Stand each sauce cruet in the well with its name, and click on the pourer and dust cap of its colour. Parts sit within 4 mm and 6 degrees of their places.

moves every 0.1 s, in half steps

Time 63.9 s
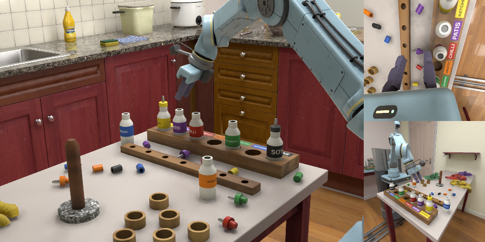C519 R498591562457590512541508591035e552521487

R522518386486508480500
R522520386486508480500
R524520387486508480500e495450437
R524520387486506480500
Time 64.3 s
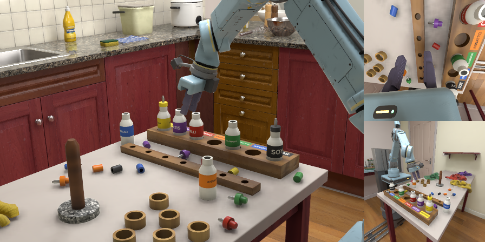C519 R503594537471596505548510587035e550508472

R521520388486506480484
R521520388488508481500
R522520386489508480500
R523520384487508479500
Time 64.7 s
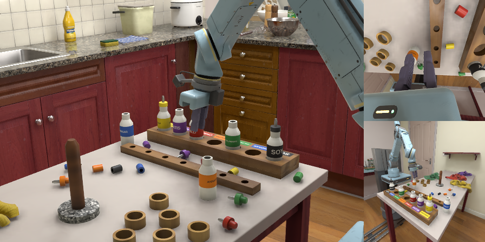C519 R508598513485599498554510584019e549500459

R522520386487506479500
R523518389489506480500
R521518388489508480500
R521518385489508480500
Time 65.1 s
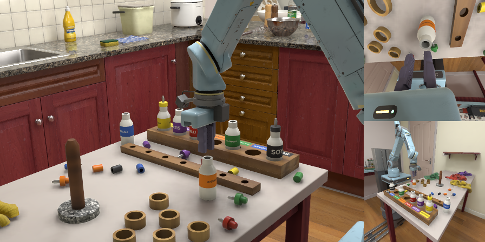C519 R513602489500599490560508580019e547496446

R522520390489508480500
R521526392489508480500
R520540403489508480500e476506477
R516558421490506478500e457522494
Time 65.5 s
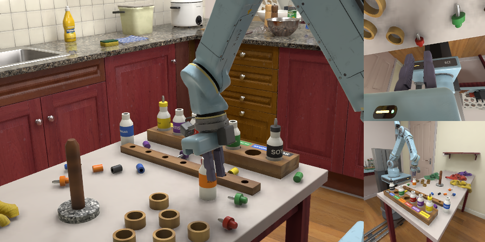C519 R518609467515597482565504576019e544495438

R511566449491506479500
R506558474494506483500
R503542490495506488500
R501520498496502495500
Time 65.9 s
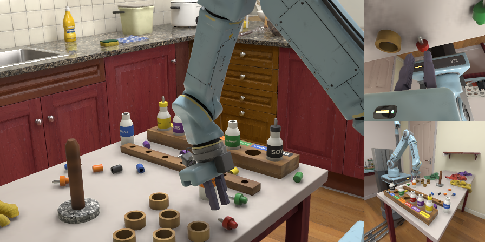C519 R519621461525594477569500573019e533502439

hold
hold
hold
R503522502
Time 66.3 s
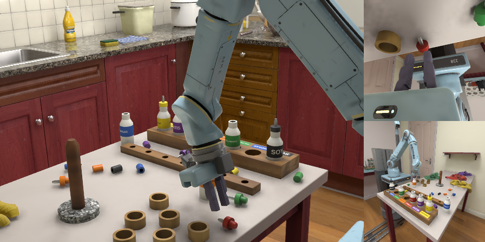C519 R519621461525594476568500573019e532503440

R505544503
R499544502500498500500
R497526498
R498512496502500501500
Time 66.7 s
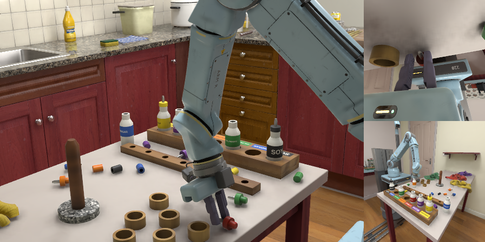C519 R520629461525594477568500574019e527508443

hold
R500500500
R500500500500500500481
hold
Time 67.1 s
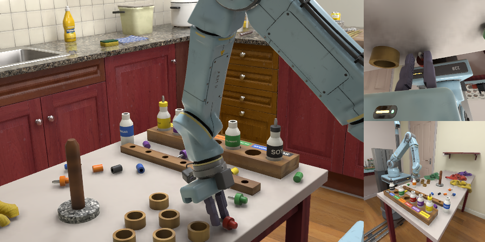C519 R519629461525594477568500573015e527508443

hold
hold
hold
hold
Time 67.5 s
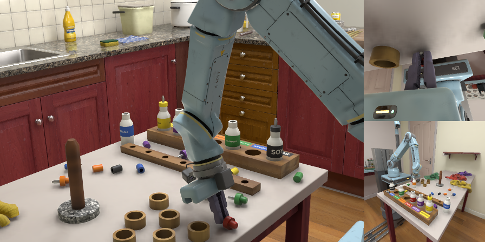C519 R519629461525594477568500573007e527508443

hold
hold
R497472505497494510500
R496444511495490520500
R496422530496486528500
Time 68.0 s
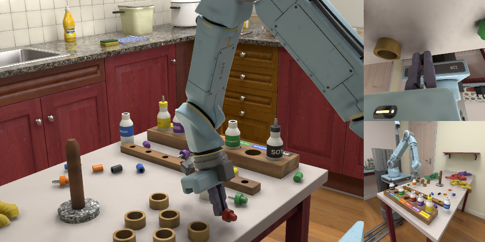C519 R519623462519595476565506576007e533503443

R491416551494484531500
R490424566493484533500
R490442573495484532500
R490456577497482533500
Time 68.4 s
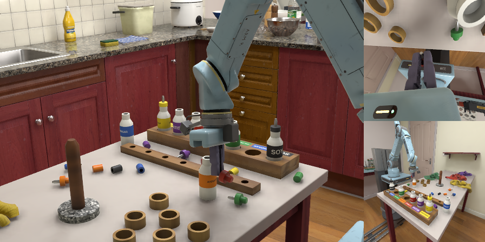C519 R517607476499596473551524582007e549495448

R489464579499482534500
R489470582499484534500
R489474582499484534500
R489478582500484535500
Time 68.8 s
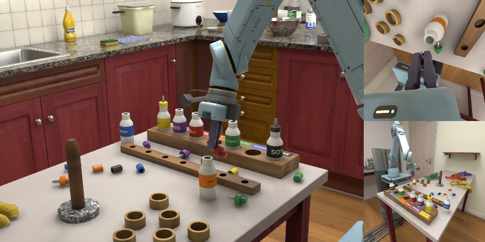C519 R514600493478593470533536587007e557496458

R489478586502484536500
R489478586503484534500
R490478585505484535500
R489478582505486535500
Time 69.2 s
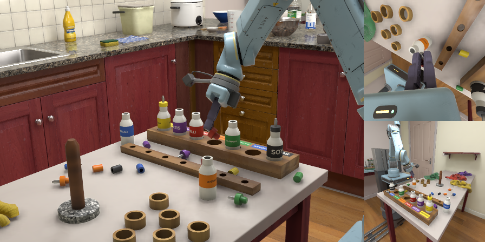C519 R512595511458585468512540591007e563501470

R490478585507486536500
R490478585508486535500
R489476586508488535500
R489476586509488536500
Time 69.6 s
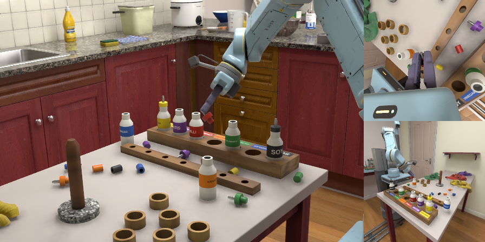C519 R510590530440573467493536593007e569509484

R489478582509488536500
R490480585509490536500
R489484586511490537500
R489488586512492535500
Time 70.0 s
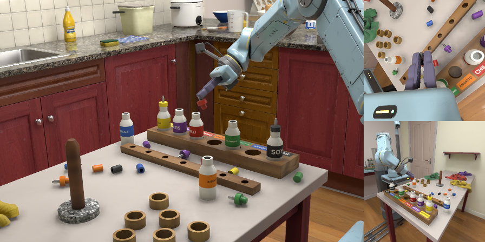C519 R507585548425558466476525594007e575522497

R490496585512494535500
R489512582512494535500
R491526576514494536500
R492538549511496532500
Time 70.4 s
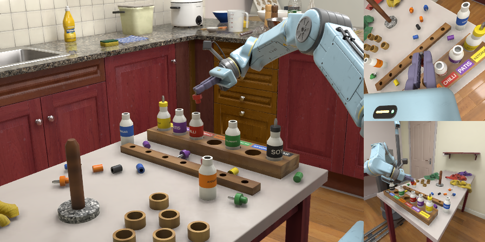C519 R506587566414540467467508594007e577544509

R498540524510498527500
R498526508
R499508502502500504500
R498500499
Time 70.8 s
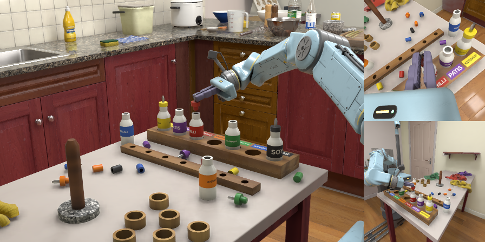C519 R505592569410530468466500594007e578553512

hold
hold
hold
R500508500497500501500
R502518501
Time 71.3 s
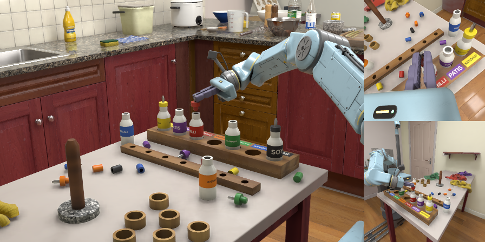C519 R505593569410530468466500594007e578554513

R502524501
R502526501
R500534500
R500540500
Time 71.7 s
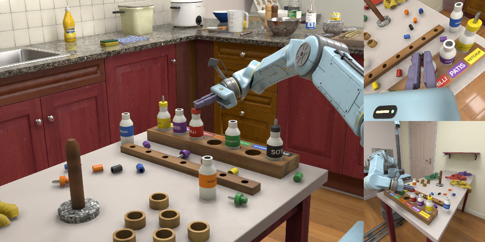C519 R505598570410529467466500594007e578557514

R500536500
hold
R499522502
R500508500
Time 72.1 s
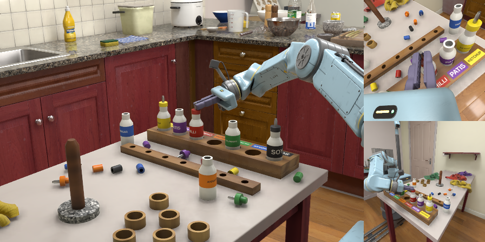C519 R505598570409527467466500594007e578559514

R498506499
hold
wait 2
R500500500500500500500
hold
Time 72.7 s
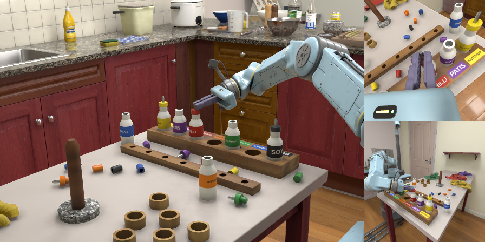C519 R505598570410528467466500594007e578557514

hold
hold
R500500500500500500512
hold
hold
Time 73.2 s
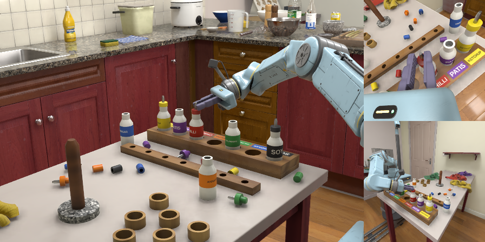C519 R505598569410529467466500594019e578557514

hold
R505496503500500496500
R517482510505500484500
R526466503509500477500
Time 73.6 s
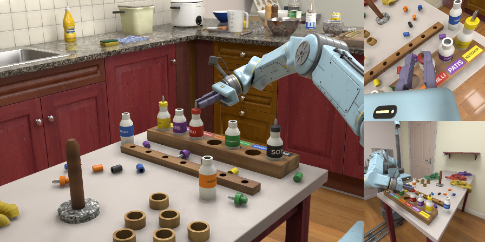C519 R508596571412536468466501594019e578556513

R533454475511500474500
R533456447511498469500
R523474425512500468500
R505500415513500466500
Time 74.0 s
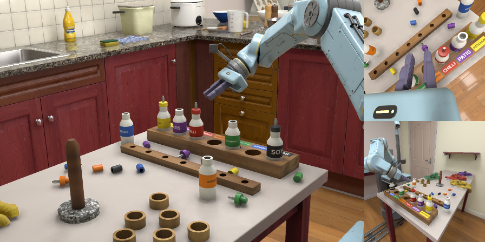C519 R513589558423557472466500594019e579532504

R497512413511498465500
R495514416511498465517
R497516417511500465500
R495514416512500468500
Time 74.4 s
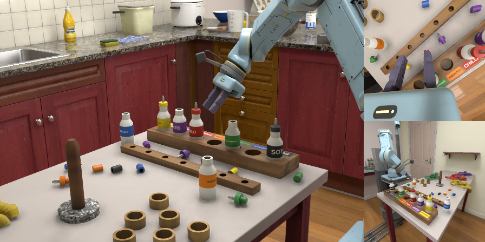C519 R512593540440577478466500594036e573513489

R495514416513500466500
R497512422513500466500
R496512419511500465500
R497512417510500467500
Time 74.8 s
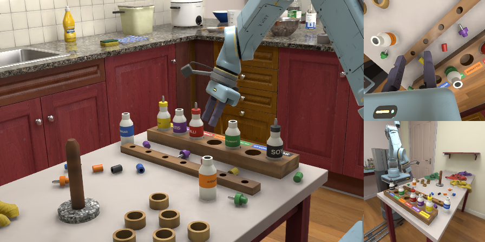C519 R511595522462591486466500594036e564502473

R494512418512500468500
R494512418513498466500
R496512419511498465500
R498514425510500467500
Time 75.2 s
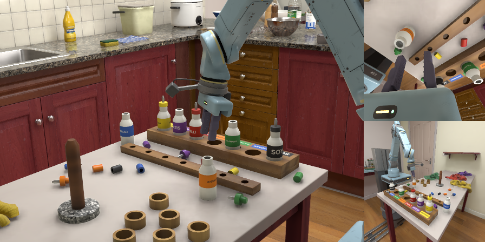C519 R511598505486599494465500594036e555496457

R498518436511500469500
R497518457510500476500
R499510481
hold
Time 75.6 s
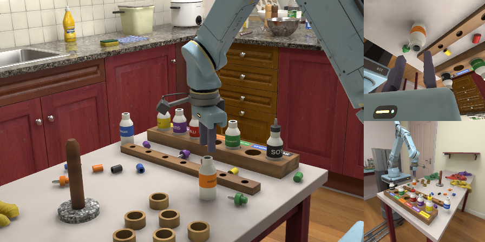C519 R511601497499600500465500594036e548496449

hold
hold
hold
R501506498
R499528497501500498500
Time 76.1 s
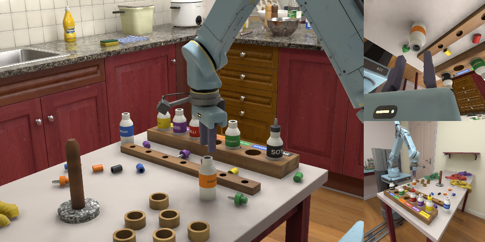C519 R511601497499600500465500594036e548496449

R499550497
R499546495
R502530492
hold
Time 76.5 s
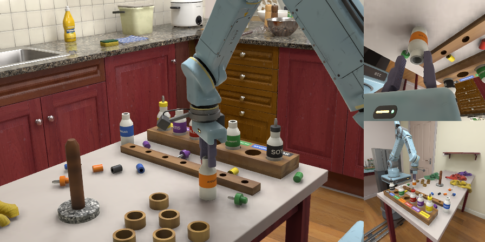C519 R511610495500600500465500594036e544499451

R500504500
hold
R500500500498500499464
hold
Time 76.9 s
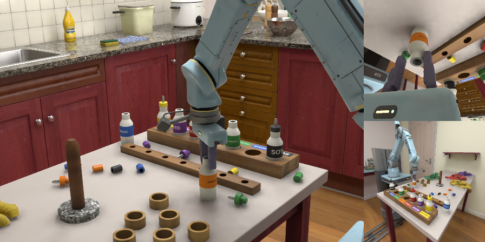C519 R511611495500600499465501594032e544499452

hold
hold
hold
hold
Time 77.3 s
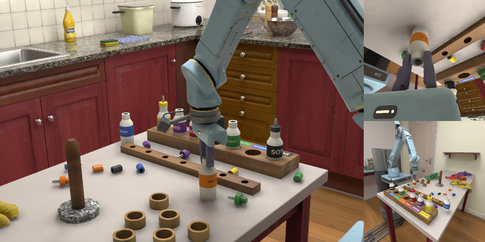C519 R511611495500600499465501594022e544499452

hold
hold
R502476513500496500500
R504456530500492500500e528488504
R509452561500488500500
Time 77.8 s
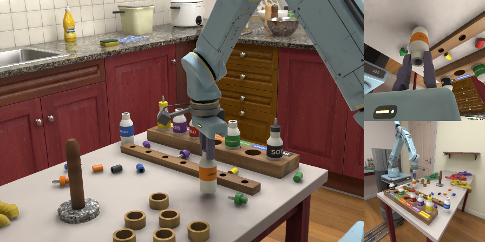C519 R511606498500600500462501593022e547498452

R510460591500486500500
R509472605500486500500
R509482607500486500500
R511490608502486501500
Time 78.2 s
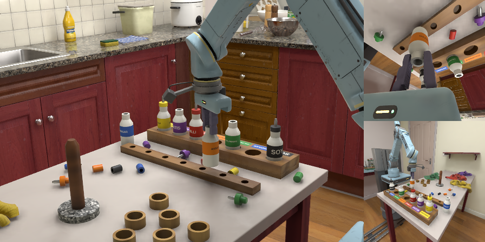C519 R513599520500600499453501588022e549502463

R510494606502486501500
R510496606500486500500
R509498605500486500500
R509500600502486501500
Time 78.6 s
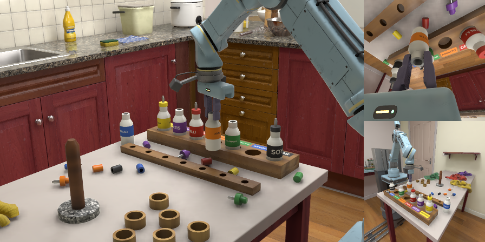C519 R515598543500600499444501583022e549513477

R509500596503486499500
R508504574501488498500
R506508554500490500500
R503506527500494500500
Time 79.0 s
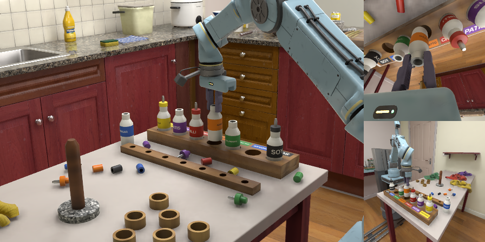C519 R517599559500600499436501577022e549525488

hold
R498498499
hold
R500502500
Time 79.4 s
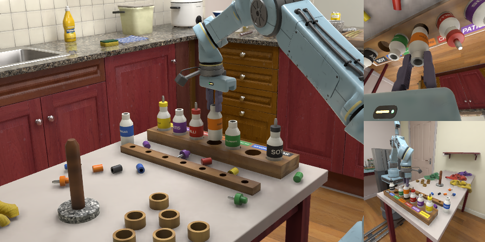C519 R517599560501600500435501576022e549526489

R498508499501500503500
R496518500502500504500
R498528499
R498536499
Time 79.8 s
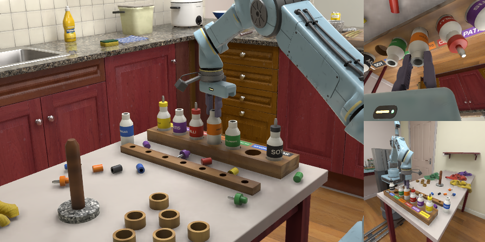C519 R516604560499600501435499576022e549526489

R500532500
R500522500
hold
R500502500
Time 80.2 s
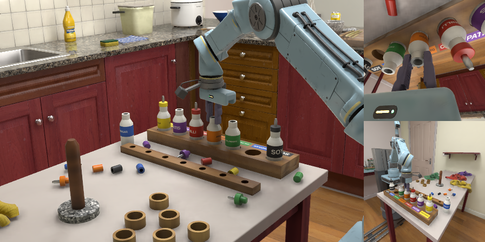C519 R516608560499600501435499576022e549528490

hold
hold
R500500500500500500513
hold
hold
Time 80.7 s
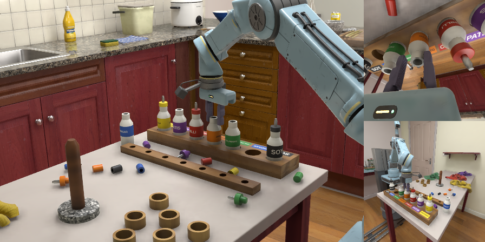C519 R516608560499600501435499576035e548528490

hold
R494494499502498497500
R478482494506498494500
R458490485510498490500
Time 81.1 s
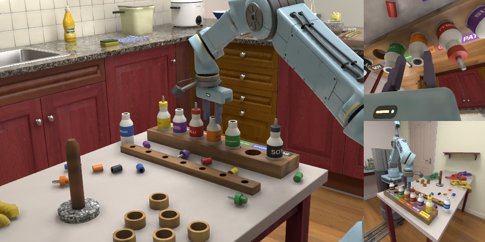C519 R513606559502600503435499576035e547527489

R442514473513496486500
R439536469515496483500
R445542471515496483500
R452540475515496483484
